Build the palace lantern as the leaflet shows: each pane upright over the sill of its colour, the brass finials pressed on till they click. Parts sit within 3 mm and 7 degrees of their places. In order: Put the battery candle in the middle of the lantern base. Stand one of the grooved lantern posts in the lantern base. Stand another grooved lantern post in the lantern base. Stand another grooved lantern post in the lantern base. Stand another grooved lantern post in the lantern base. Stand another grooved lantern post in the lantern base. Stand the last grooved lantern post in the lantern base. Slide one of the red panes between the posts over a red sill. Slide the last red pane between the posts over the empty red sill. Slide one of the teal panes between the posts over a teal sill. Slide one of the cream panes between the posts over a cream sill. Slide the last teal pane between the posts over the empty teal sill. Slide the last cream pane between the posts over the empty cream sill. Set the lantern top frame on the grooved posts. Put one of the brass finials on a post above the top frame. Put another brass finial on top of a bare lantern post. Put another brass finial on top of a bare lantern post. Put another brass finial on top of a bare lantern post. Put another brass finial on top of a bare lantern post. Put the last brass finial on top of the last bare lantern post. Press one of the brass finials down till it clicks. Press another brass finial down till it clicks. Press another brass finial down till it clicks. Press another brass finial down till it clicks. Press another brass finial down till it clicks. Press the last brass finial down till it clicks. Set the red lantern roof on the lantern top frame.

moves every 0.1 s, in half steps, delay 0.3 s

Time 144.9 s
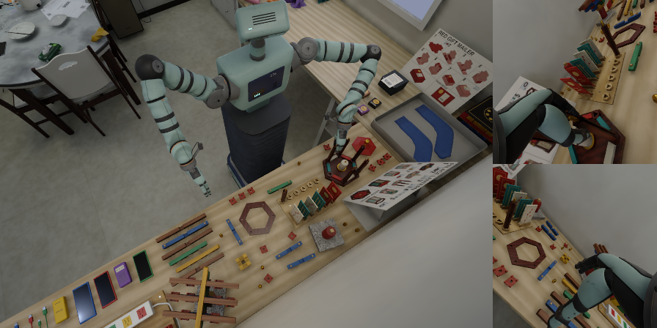C563 R444742355500600500551500414080t513490603i518589604m503590605e414644420 L600771414499600501502499600014t512479604i513442605m505464562e635705499

L477436484500492500500
L457452465500488500500
L437470448500484500500
L427480440500482500500
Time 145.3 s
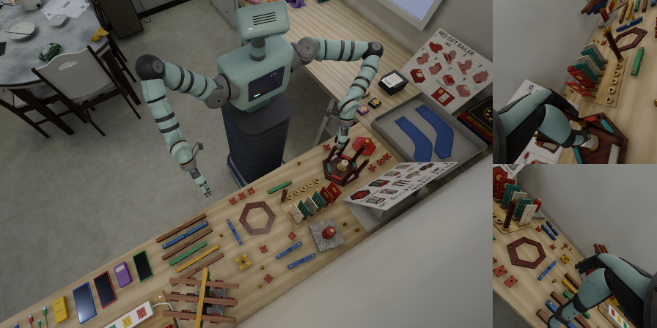C563 R444742355500600500551500414080t513490603i518589604m503590605e414644420 L599763413499600501500499600018t513482604i513439605m505464562e635700499

L424486439500484500500
L422490438498484499500
L421492439498482499500
L423496440498482499500
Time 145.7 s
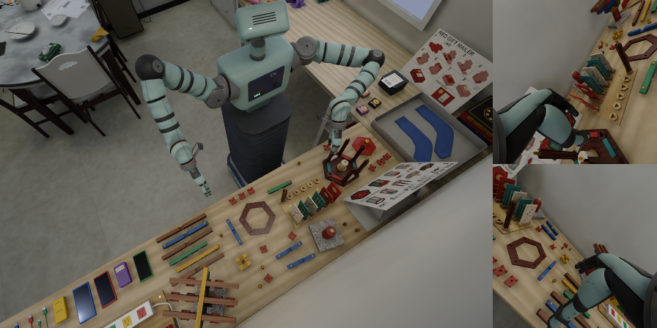C563 R444742355500600500551500414080t513490603i518589604m503590605e414644420 L587755402498600501489498599018t513482604i513439605m505464562e632701482

L424500439498482499500
L425504439498484499500
L425508439498484499500
L425512439497482501500
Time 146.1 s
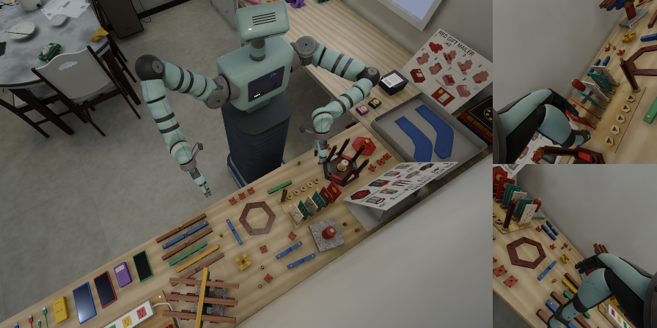C563 R444742355500600500551500414080t513490603i518589604m503590605e414644420 L569754388499600501476499597018t513482604i513439605m505464562e621703458

L425514439497482501500
L427516440498484499500
L430518444498484499500
L444516456497486501500
